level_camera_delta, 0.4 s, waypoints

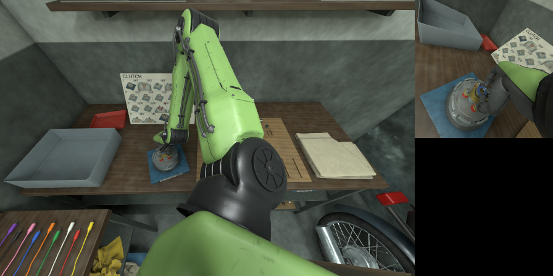R -208 560 360, -8 100 -3, -73 -4 68, 12, tips 17 28 107, 18 64 109, 7 45 62, -10 43 56. Base. Head -66 52. Camera 666, 0 79 61, 100 0 0

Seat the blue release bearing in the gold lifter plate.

R500496500500500500488t500507497i500493496m500500500r500499501 B500500500
